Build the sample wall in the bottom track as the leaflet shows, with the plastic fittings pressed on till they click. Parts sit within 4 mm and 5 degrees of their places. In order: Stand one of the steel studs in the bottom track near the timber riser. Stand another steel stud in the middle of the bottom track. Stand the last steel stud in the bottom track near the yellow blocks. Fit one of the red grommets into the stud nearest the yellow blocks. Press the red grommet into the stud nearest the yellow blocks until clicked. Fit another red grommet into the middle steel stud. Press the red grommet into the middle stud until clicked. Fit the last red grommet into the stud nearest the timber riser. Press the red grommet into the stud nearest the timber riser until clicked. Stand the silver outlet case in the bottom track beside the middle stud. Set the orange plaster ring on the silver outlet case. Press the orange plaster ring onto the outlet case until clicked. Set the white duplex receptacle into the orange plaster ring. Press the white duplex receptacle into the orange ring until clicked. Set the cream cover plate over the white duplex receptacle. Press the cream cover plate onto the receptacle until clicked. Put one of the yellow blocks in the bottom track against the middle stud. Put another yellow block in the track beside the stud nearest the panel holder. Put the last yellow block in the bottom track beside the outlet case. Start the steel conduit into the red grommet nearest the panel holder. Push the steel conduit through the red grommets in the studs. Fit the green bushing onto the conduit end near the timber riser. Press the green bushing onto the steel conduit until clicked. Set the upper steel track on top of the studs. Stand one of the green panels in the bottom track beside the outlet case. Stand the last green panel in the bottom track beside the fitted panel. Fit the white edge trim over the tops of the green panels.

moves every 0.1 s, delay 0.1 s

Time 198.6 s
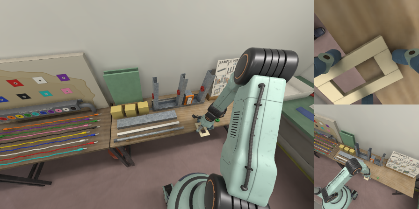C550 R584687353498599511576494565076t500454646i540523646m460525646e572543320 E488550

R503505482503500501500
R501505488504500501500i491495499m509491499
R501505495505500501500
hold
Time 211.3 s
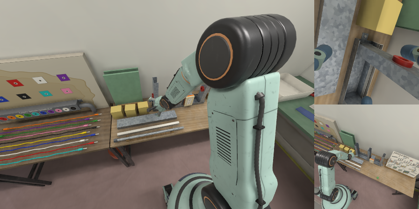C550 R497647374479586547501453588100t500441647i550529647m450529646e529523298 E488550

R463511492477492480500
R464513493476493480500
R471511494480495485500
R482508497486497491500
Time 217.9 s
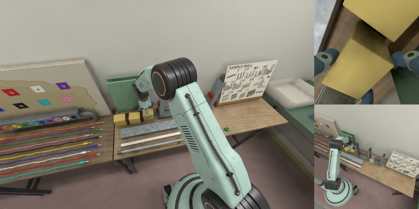C550 R481668378508600506481496598071t500451646i537524646m467521646e511549318 E488550

hold
Rt500511499i493488498m503494499
hold
Ri494487498m502494499
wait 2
R501500498
R501500497
R501501496
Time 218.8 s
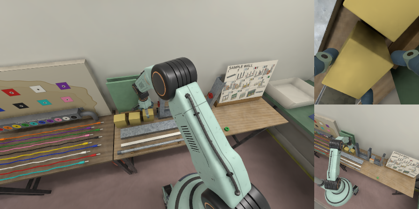C550 R482668378508600506481496598072t500451647i537523646m467520646e511549317 E488550

R501501496m501494500
hold
Rt500514498i489494498m504491499
Rt500512498i491503499m510489497
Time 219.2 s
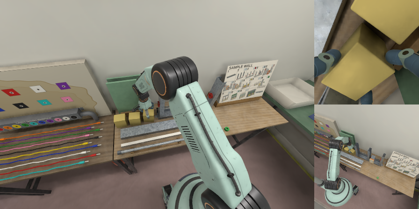C550 R482668377508600506481496598066t500455646i534514645m464520647e511548317 E488550

Rt500509499i494505500m509490497
Rt500505499i499502500m506494498
Rt500501500i501499500m502498500
Rt500498500i503498500m500501500
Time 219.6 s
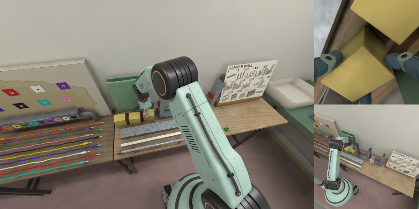C550 R482668377508600506481496598065t500457646i530518646m462520647e511548317 E488550

Rt500496500i504499500m498501500
Rt500495500i505501500m496502500
Rt500483500i517511501m485509499
Rt500486500i518512501
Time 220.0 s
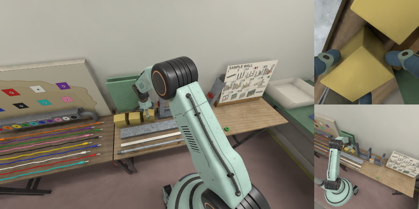C550 R482668377508600506481496598071t500453646i534517646m460521647e511548317 E488550

Ri515511500
Rm496503500
hold
Ri501501500
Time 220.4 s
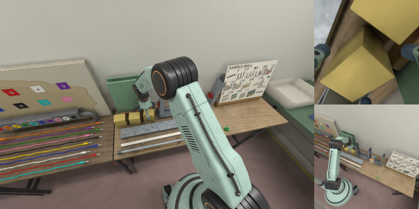C550 R482668377508600506481496598105t500439646i552529646m447530646e511548317 E488550

hold
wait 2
R500498500
R500489500
R499480501
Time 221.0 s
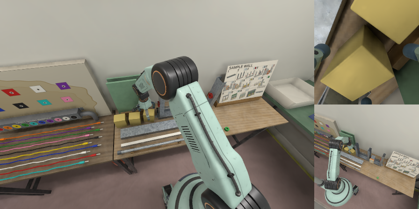C550 R482666377508600506481496598106t500439646i553530646m447530647e512547316 E488550

R499477502
R500479503
R500488501
hold
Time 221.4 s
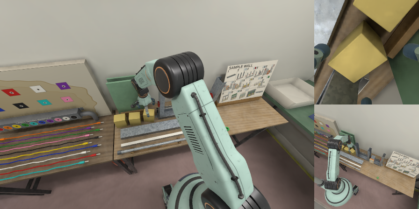C550 R482658378507600506481495598106t500439646i553530646m447530647e513544314 E488550

hold
hold
R501500501500503500500t500503500i496498500m503499500
R503500502500507500500t500507500i492495500m508496500
R504500502500510500500t500502500i497499500m502499500
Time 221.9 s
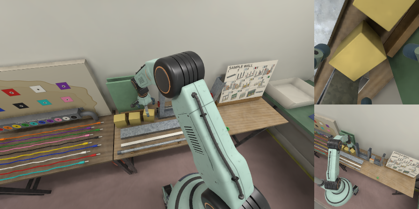C550 R482658377508600506483496598105t500439646i552530646m447530647e513543314 E488550

R505500502500512500500t500505500i494497500m506497500
R505500503500513500500t500498500i503502500m498501500
R504500503500513500500
R503500502500510500500
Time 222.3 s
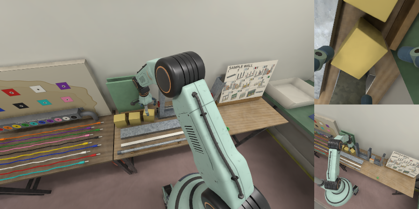C550 R484658379509600504502496600095t500444646i548528646m452528647e514544315 E488550

R502500501500506500500
R501500500500503500500m498501500
hold
R500500500
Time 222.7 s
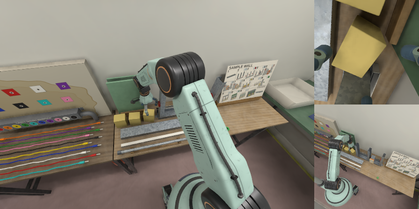C550 R485658379509600503511496599100t500442646i550529646m450529647e514544315 E488550

hold
R500500499m498500499
R499500492497498498500
R495499484494495497500
R475499483495491498500m499500500
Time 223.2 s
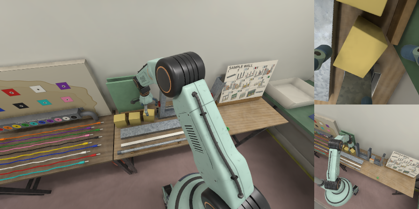C550 R485658378510599502510497600101t500442646i550529646m449529646e514544315 E488550

R455499487498489500500m501500500
R448501491500490502500
R453501495501492502500
R465500497502494502500
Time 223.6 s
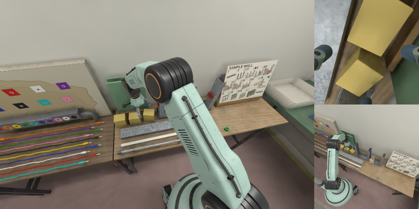C550 R466657371510599500494501600101t500442646i550529646m449529646e503550313 E488550

R479500499501496502500
R490500500
hold
hold
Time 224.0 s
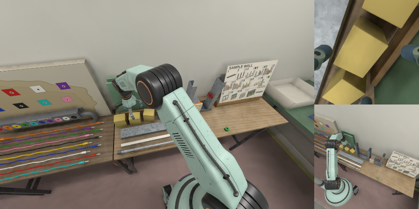C550 R458657371509600501489500599101t500442646i550529646m449529646e501552312 E488550

hold
hold
hold
hold
